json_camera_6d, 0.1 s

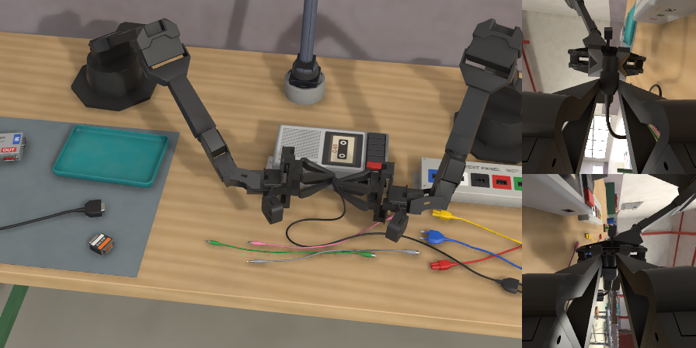R 141 10 1801, 100 3 5, 5 -70 -71, 15. L 162 27 1787, -99 -11 8, -2 68 74, 19. Camera 1368, 0 -71 -70
{"right": {"position": [0.141, 0.010, 1.801], "rotation": [-0.013, -0.712, 0.702, 0.055, -0.701, -0.711], "gripper": 0.015}, "left": {"position": [0.162, 0.027, 1.787], "rotation": [0.138, -0.727, 0.673, -0.018, 0.677, 0.735], "gripper": 0.019}}

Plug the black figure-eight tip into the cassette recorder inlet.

{"right": {"position": [0.141, 0.011, 1.801], "rotation": [-0.013, -0.712, 0.702, 0.055, -0.701, -0.711], "gripper": 0.033}, "left": {"position": [0.162, 0.027, 1.787], "rotation": [0.139, -0.727, 0.673, -0.018, 0.677, 0.735], "gripper": 0.015}}
